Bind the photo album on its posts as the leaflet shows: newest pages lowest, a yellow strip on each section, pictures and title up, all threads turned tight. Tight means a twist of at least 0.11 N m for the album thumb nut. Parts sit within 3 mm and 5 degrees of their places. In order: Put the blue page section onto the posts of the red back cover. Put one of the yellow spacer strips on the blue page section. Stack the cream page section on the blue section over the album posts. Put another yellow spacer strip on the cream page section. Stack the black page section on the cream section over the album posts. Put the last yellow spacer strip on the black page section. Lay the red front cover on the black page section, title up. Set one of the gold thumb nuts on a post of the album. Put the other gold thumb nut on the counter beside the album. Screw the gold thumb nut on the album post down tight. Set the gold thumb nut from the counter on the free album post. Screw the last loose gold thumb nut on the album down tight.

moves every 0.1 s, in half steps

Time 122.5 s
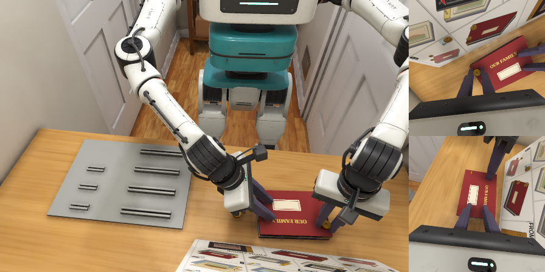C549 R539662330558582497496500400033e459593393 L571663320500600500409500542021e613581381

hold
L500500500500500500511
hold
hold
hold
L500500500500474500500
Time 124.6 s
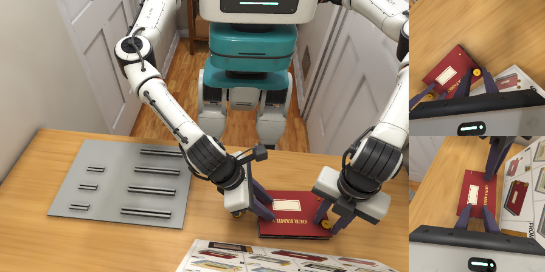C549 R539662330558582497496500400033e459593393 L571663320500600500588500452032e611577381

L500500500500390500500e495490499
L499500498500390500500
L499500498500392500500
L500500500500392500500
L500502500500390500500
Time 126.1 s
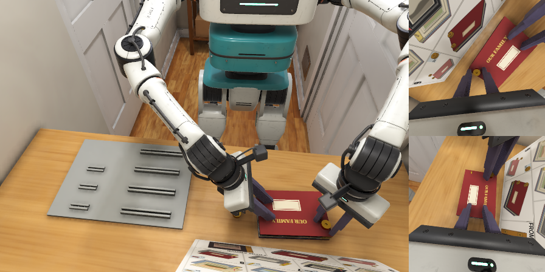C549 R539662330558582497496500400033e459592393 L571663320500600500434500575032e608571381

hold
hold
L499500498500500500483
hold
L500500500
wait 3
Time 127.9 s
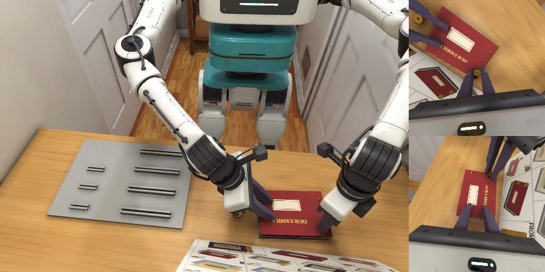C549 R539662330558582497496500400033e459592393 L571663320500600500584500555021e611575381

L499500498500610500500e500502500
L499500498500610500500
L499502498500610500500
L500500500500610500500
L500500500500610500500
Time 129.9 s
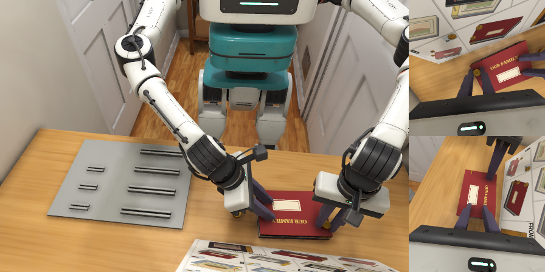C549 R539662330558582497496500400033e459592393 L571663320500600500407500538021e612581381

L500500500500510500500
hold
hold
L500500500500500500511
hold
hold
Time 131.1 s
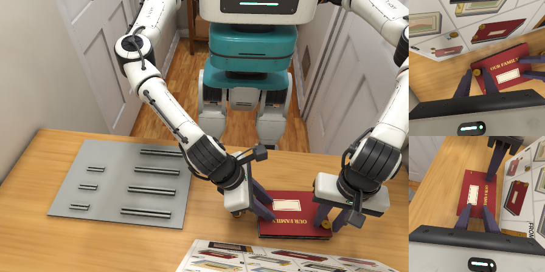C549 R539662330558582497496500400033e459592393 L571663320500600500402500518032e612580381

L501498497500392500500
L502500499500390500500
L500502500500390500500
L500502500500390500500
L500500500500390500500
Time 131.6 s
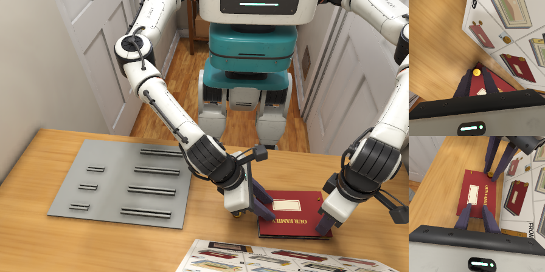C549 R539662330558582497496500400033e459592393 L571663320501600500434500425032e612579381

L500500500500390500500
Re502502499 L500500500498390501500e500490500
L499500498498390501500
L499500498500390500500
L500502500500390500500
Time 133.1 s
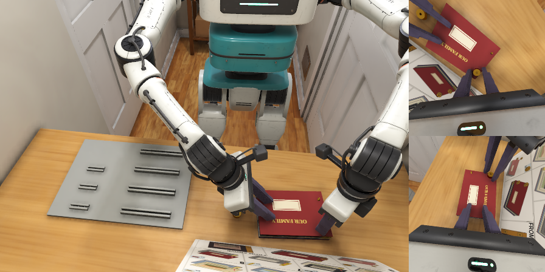C549 R539662330558582497496500400033e459592393 L571663320500600500566500575032e610575381

L500500500500390500500e492488498
L500500500500390500500
L500500500500390500500
L500500500500390500500
L500500500500392500500
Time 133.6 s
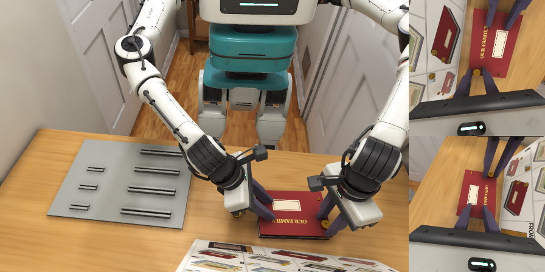C549 R539662330558582497496500400033e459592393 L571663320500600500467500595032e609572381

L500500500500416500500
L500502500500460500500
L500502500500490500500
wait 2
L500500500500500500483
hold
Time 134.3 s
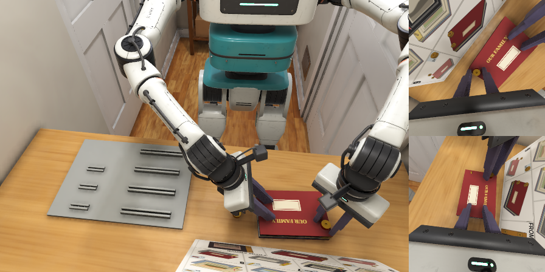C549 R539662330558582497496500400033e459592393 L571663320500600499434501575032e609571381

hold
hold
hold
hold
L499500498501526502500
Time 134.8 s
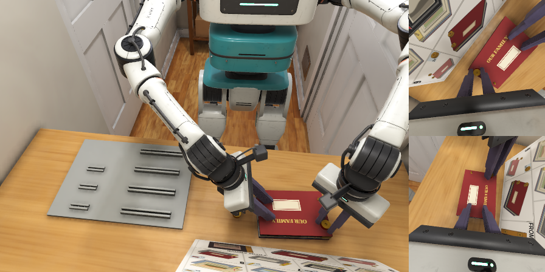C549 R539662330558582497496500400033e459592393 L571663320500600499436501577021e609571381

L499500498503570501492
L499500498500600500500
L500500500500608500500
L500500500500610500500
L500500500500610500500
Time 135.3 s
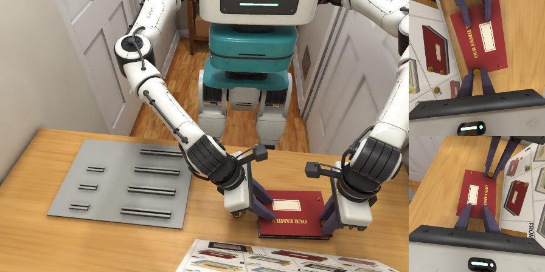C549 R539662330558582497496500400033e459592393 L571663320500600500525500597021e610574381

L500500500500610500500
L500500500500610500500e503500501
L500500500500610500500
L500500500500610500500
L500500500500610500500
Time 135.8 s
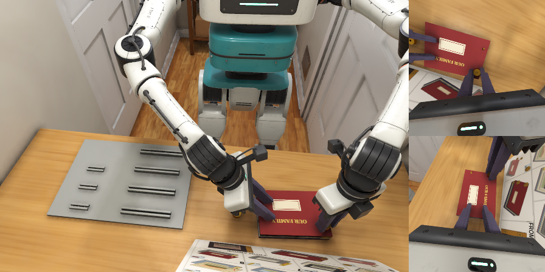C549 R539662330558582497496500400033e459592393 L571663320500600500596500527021e611575381

L500500500500610500500
L500500500500612500500
L500500500502612499500
L500500500502610499500
L500500500500610500500
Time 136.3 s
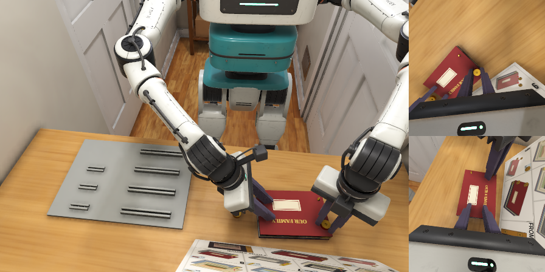C549 R539662330558582497496500400033e459592393 L571663320500600500571500430021e611577381

L500500500500610500500
L500500500500610500500
L500500500500610500500
L500500500502612499500e497500499
L500500500502612499500
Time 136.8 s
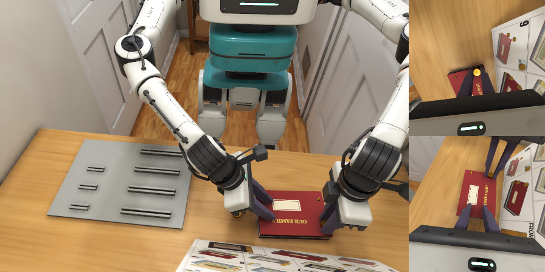C549 R539662330558582497496500400033e459592393 L571663320500600500475500403021e612579381

L500500500500610500500
L500500500500610500500
L500500500500612500500
L500500500502612499500
L500500500502610499500
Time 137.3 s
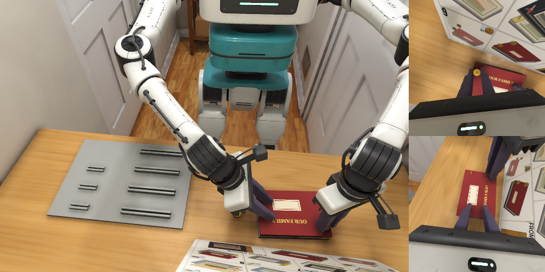C549 R539662330558582497496500400033e459592393 L571663320500600500404500473021e612580381

L500500500500610500500
L500500500500612500500
L500500500500588500500
L499500498500542500500
hold
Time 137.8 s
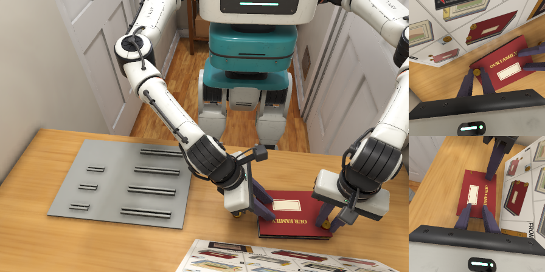C549 R539662330558582497496500400033e459592393 L571663320500600500409500542021e613581381

hold
L500500500500500500511
hold
hold
hold
L502500499500494500500
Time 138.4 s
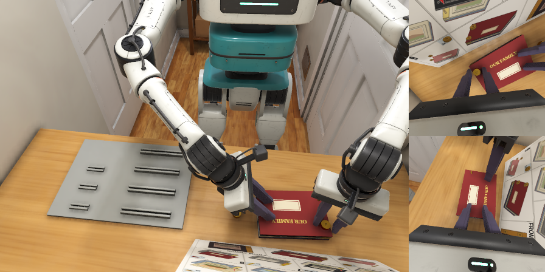C549 R539662330558582497496500400033e459592393 L571663320500600500409500542032e613581381

Re500502500 L502500499500456500500e497492499
L499500498500416500500
L499500498500398500500
L500500500500394500500
L500502500500394500500
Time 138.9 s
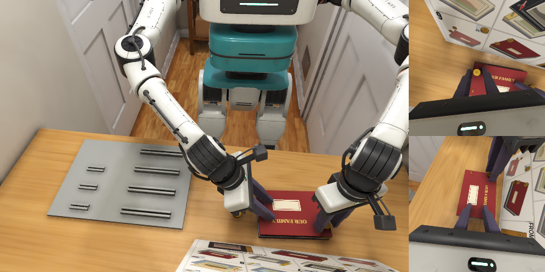C549 R539662330558582497496500400033e459592393 L571663320500600500408500462032e612580381

L500502500500396500500
L500500500500396500500
L502500499500394500500
L500500500500394500500
L500500500500396500500e500490500
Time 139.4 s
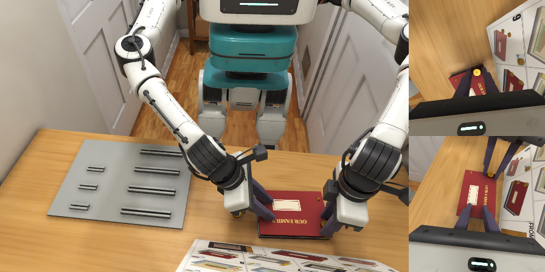C549 R539662330558582497496500400033e459592393 L571663320500600500482500402032e612579381

L500500500500396500500
L499500498500394500500
L499500498498394501500
L500500500498396501500
L500502500500396500500
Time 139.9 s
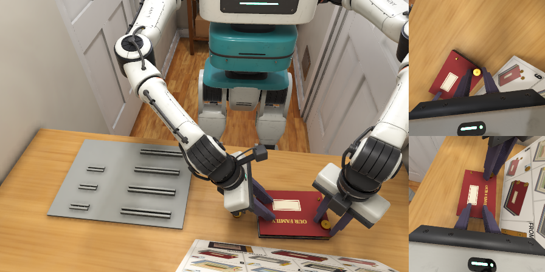C549 R539662330558582497496500400033e459592393 L571663320500600500573500432032e612578381

L500502500500402500500
L500500500500438500500
hold
hold
L500502500500500500500
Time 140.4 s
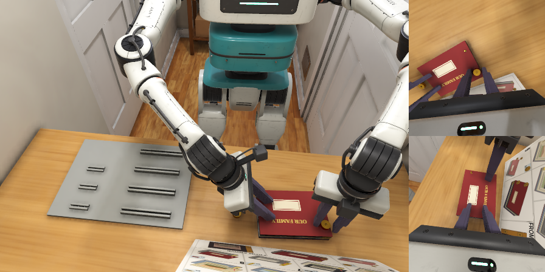C549 R539662330558582497496500400033e459592393 L571663320500600500593500463032e612577381

Le495492499
hold
L499498498
L500500500500500500483
L500500500
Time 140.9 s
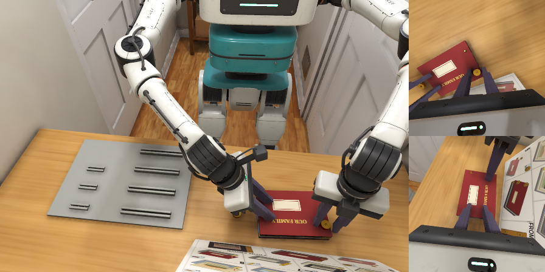C549 R539662330558582497496500400033e459593393 L571663320500600500593500464032e611576381

hold
hold
hold
hold
L500500500500508500491
L500500500500546500500
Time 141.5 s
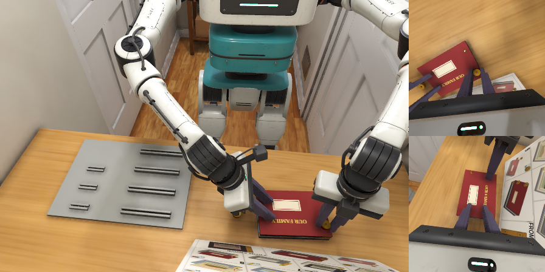C549 R539662330558582497496500400033e459593393 L571663320500600500592500462021e611576381

L500500500500586500500
L500500500500604500500
L499502498502606499500
L499502498502606499500
L500500500500608500500
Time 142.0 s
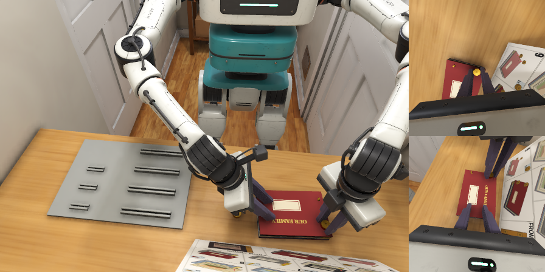C549 R539662330558582497496500400033e459593393 L571663320500600500526500404022e611578381

L502500499500608500500
L500500500500606500500
L500500500500608500500
L500502500500608500500
L500502500502606499500
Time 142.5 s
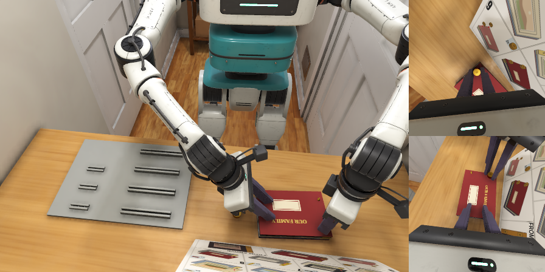C549 R539662330558582497496500400033e459593393 L571663320500600500432500426022e613580381

L500502500502608499500
L500502500500608500500e499500498
L500500500500606500500
L500500500500608500500
L500500500500600500500
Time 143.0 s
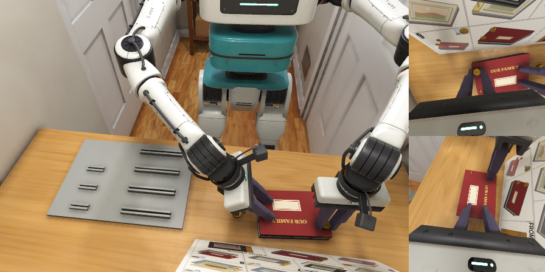C549 R539662330558582497496500400033e459592393 L571663320500600500402500518022e613580381

L500500500500562500500
L499500498500522500500
hold
hold
L499500498500500500519
hold
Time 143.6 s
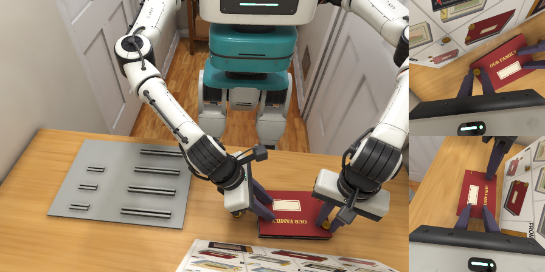C549 R539662330558582497496500400033e459592393 L571663320500600500410500545021e612581381

hold
hold
R500502500 L502498499
R498480501 L500486500
R491456501 L497474502500494500500
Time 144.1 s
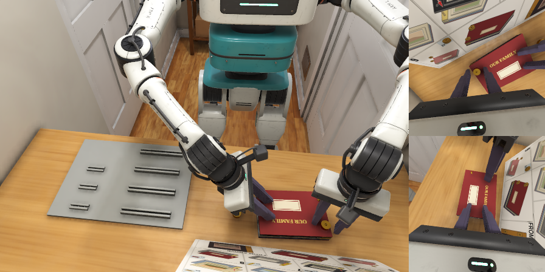C549 R539661330558582498496500400033e459592393 L571662320500600500410500545040e612580381

R454446502 L486468504500460500500
R416454503 L474472506500422500500
R388466504 L454476509500406500500
R376478506e426486532 L442478511500402500500e463480496
R373482506e433486533 L432488515500402500500
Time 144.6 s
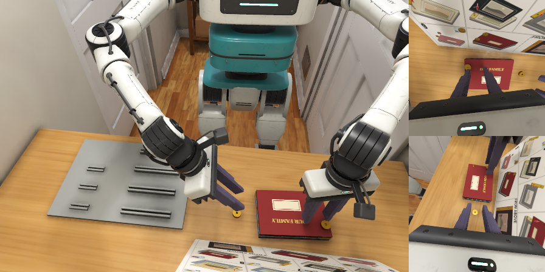C549 R516650331557582497496499400033e442586399 L561654322500600500402500479040e608575380

R376484506e440490536 L424496517500402500500
R380486506 L420500518500402500500
R388486504 L420500515500402500500
R414490504 L420500518500402500500
R444494503 L421500517498402501500
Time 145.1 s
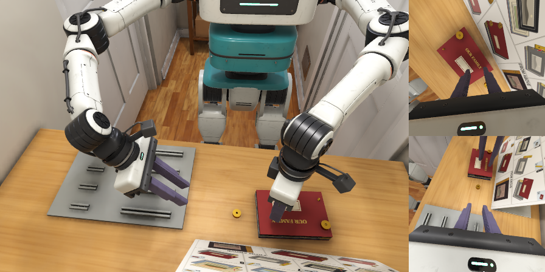C549 R485645332558582497496499400033e429585407 L540654327501600500459501409040e591575380

R470496501 L425500514498402501500
L429502514499402503500
L440504512498404501500
L452506510500404500500
L466512506500402500500
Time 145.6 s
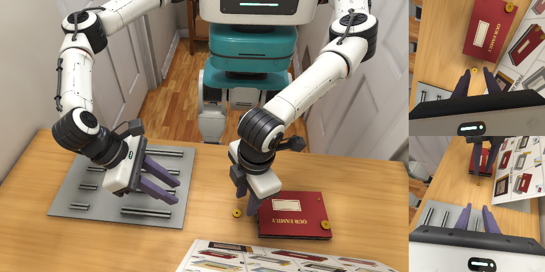C549 R482645332558582497496500400033e428585408 L522654330500600500548500412040e574577383

L479516503498408501500
L489518502498444501500
L496518500
L500516500500498500500
L500512500
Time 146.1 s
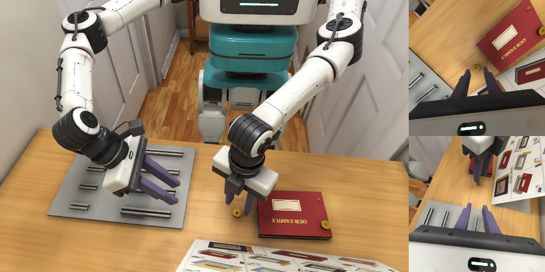C549 R482645332557582497496500400033e428585408 L519659331500600500581500441040e571580384

L500508500
hold
hold
hold
L499512498
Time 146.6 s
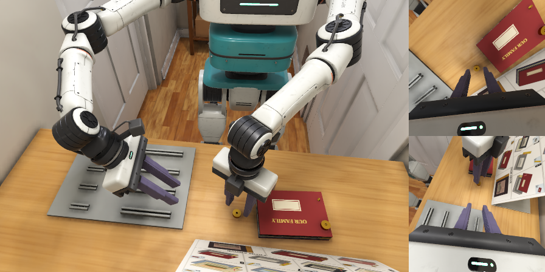C549 R482645332557582497496500400033e428585408 L519660331500600500581500441040e571581384

L496526498
L496534500
L497534499
L500530500
L500524500
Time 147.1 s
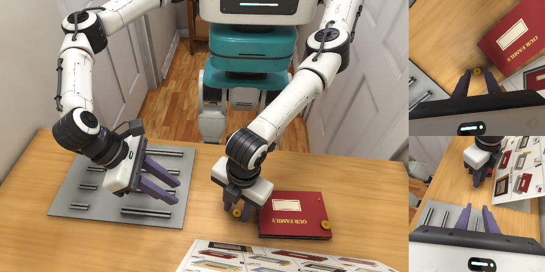C549 R482645332557582497496500400033e428585408 L519669331500600500581500441040e567586386

L502514499
hold
hold
hold
L499500498500500500475
hold
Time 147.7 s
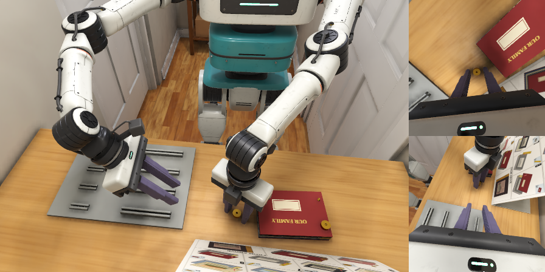C549 R482645332557582497496500400033e428585408 L519670330500600500581500441040e566587387

hold
hold
hold
hold
L500490500
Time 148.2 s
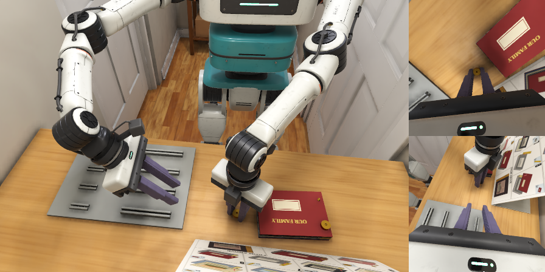C549 R482645332557582497496500400033e428585408 L519670331500600500581500441021e566587387

L500474500500500500492
L504460500500478500500
L511454503500438500500
L523452503500412500500
L537456504500406500500e553452483
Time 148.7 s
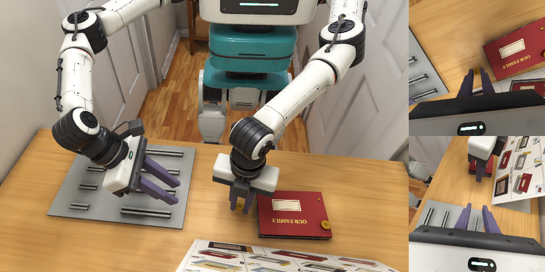C549 R482645332558582497496500400033e428585408 L521660331500600499597499476021e574579383

R511502498e504494495 L554468505501406502500e570454481
R530506499 L573482505501404502500e586462484
R557510498 L586492507503404501500e585462491
R582516498 L588500508503404501500e584472497
R597518496 L586500507502404499500e578476502
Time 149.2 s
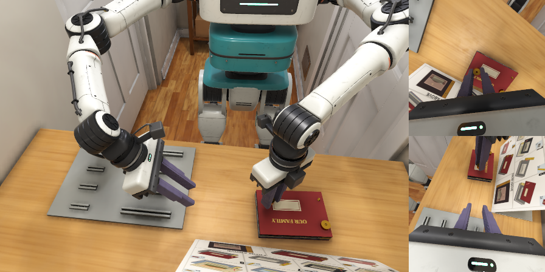C549 R493647332558582498496500400033e432585405 L541655332500600500578501562021e596568380

R606520495 L583500506502404499500e570474507
R611518495 L576500506500404500500
R611518495 L566504505502404499500
R609518496 L551510504502406499500
R600518496e564504471 L532516502500406500500
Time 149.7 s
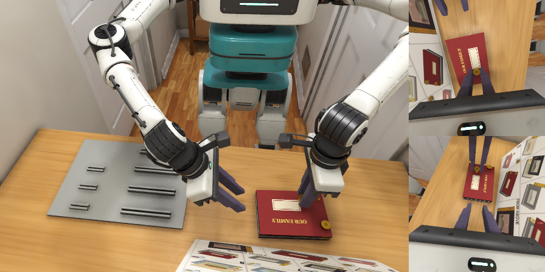C549 R523652331557582498496500400033e447588396 L560656334500600500499500600021e611563382

R581514496 L517514501500426500500
R558508496 L505506501502464499500
R537510499
R521512499
R511514498
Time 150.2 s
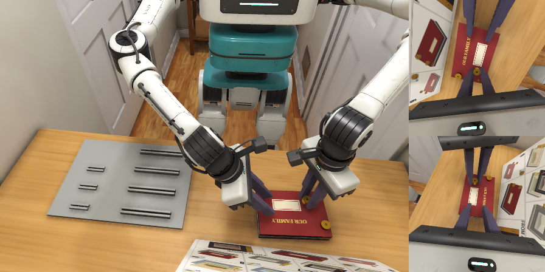C549 R538656330557582498496500400033e457590393 L562658334500600500466500594021e612562383

R509512499
R504508500
hold
hold
hold
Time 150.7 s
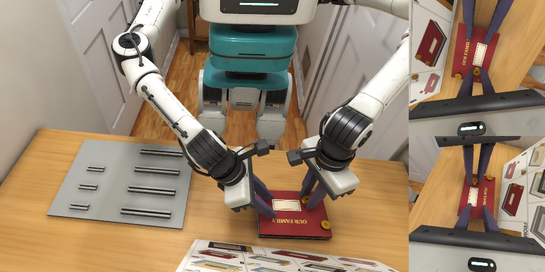C549 R539658330558582497496500400033e458591393 L562658334500600500466500594021e612562383

R479496501 L486490499
R454490502 L467482499
R425482503 L443484494
R405480505e434484523 L426494493500506500500
R394478505e432480527 L415500495500542500500
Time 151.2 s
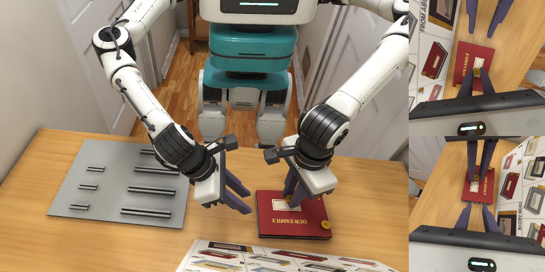C549 R521654331557582497496499400033e447589396 L548655333500600501472499596021e603563381

R386476505 L412498492498578501500
R385474506 L412500492498594501500
R386474505 L412502492498598501500
R394478505 L420508494498600501500
R404480503e468486524 L433514493498598501500
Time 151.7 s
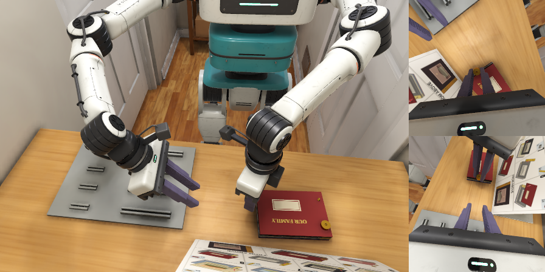C549 R491647332558582497496499400033e431586405 L525656331500600501558499581021e580573382

R428486504 L450522495498598501500
R453490503 L465528495498592501500
R478496502 L480530498498558501500
R493498500 L492530498
L499530498
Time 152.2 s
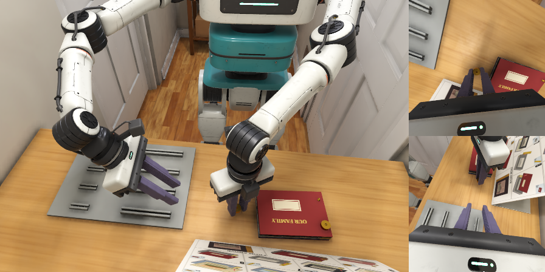C549 R482645332558582497496500400033e428585408 L519664331500600500591500540021e568582385

L499528498
L500528500
L500524500
R500500500 L502514499
hold
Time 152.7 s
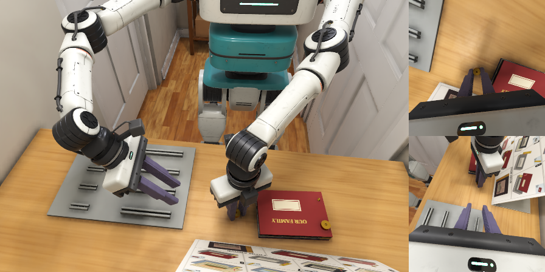C549 R482645332557582497496500400033e428585408 L519670331500600500591500541021e567586386

L500500500
hold
L500500500500500500519
hold
hold
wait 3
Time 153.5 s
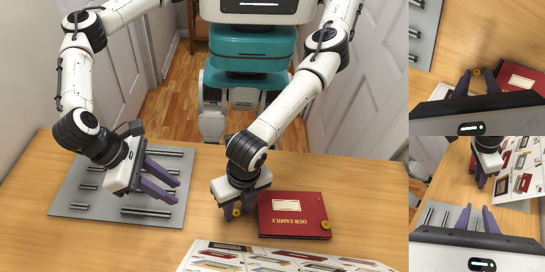C549 R482645332558582497496500400033e428585408 L519670331500600500591500541040e567586386

L500496500
L500480500
L500462500
L500454500
L498458501
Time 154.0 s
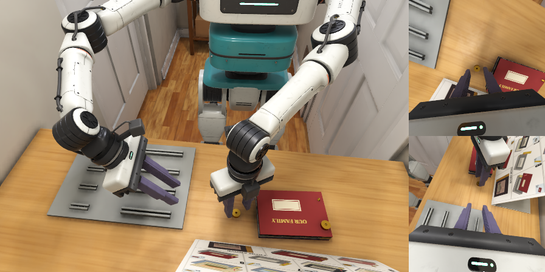C549 R482645332558582497496500400033e428585408 L518662331500600500591500541040e569581385

L500476500
hold
hold
hold
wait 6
L499514503
